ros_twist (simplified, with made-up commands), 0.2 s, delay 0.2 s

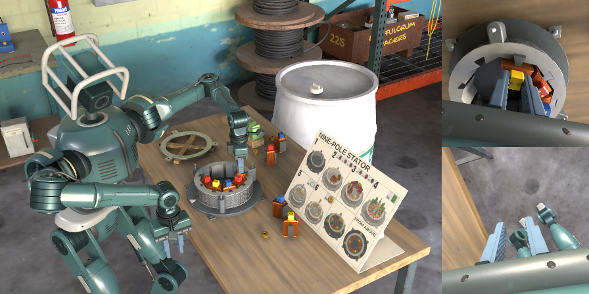R 442 -140 133, 0 0 -100, -52 -86 -1, 30. L 371 354 107, 0 0 -100, 64 -77 0, 20. Base. Camera 1164 -901 1130, -49 70 -53, 84 55 -5

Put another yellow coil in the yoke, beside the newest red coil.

right_twist: {linear: {x: 0.000, y: 0.000, z: 0.000}, angular: {x: 0.00, y: 0.00, z: 0.00}}
right_gripper: {position: 0.030}
left_twist: {linear: {x: -0.001, y: -0.002, z: -0.020}, angular: {x: 0.00, y: 0.00, z: 0.00}}
left_gripper: {position: 0.000}
cmd_vel: {linear: {x: 0.000, y: 0.000}, angular: {z: 0.00}}
